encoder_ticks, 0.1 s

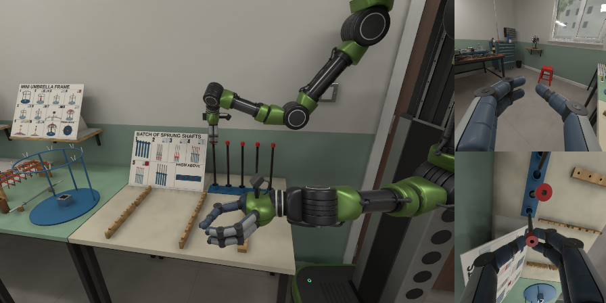R joints 3 28 83 -38 -99 -110, 643 -309 992, 3 3 -100, -14 99 2, 6, tips 0 -13 143, 12 12 146, -12 8 145. L joints 12 -13 109 66 -25 26, 603 332 1045, 87 49 -8, 49 -87 -3, 16, tips 0 17 146, 12 -16 147, -12 -16 146. Torso joints 699. Base. Camera 562 679 1364, 1 -92 -40, -100 -1 -2
2078,2372,2990,1616,926,796,6,0,-13,143,12,12,146,-12,8,145,2187,1905,3285,2796,1760,2348,16,0,17,146,12,-16,147,-12,-16,146,699,0,0,2048

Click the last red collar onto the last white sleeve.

2078,2368,2967,1618,944,810,0,0,13,128,12,-12,134,-12,-14,133,2185,1907,3283,2792,1761,2351,16,0,17,146,12,-16,147,-12,-15,146,698,0,0,2048
